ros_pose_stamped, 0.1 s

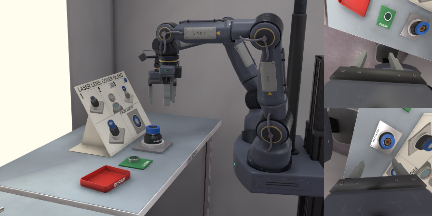R 480 -52 189, 0 -1 -100, 96 28 0, 82. L 427 225 258, 0 0 -100, 0 -100 0, 64. Base. Camera 288 1562 569, 11 -96 -25, -99 -12 1
right_pose: {position: {x: 0.4800, y: -0.0522, z: 0.1890}, orientation: {x: 0.600, y: 0.800, z: -0.003, w: 0.001}}
right_gripper: {position: 0.0820}
left_pose: {position: {x: 0.4271, y: 0.2252, z: 0.2576}, orientation: {x: 1.000, y: -0.001, z: -0.002, w: 0.000}}
left_gripper: {position: 0.0640}
base: {forward: 0.0000, left: 0.0000, turn_left: 0.000}

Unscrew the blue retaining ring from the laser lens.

right_pose: {position: {x: 0.4997, y: -0.0169, z: 0.1542}, orientation: {x: 0.741, y: 0.671, z: 0.000, w: -0.002}}
left_pose: {position: {x: 0.4273, y: 0.2256, z: 0.2574}, orientation: {x: 1.000, y: -0.001, z: -0.002, w: 0.000}}
base: {forward: 0.0001, left: 0.0000, turn_left: 0.000}
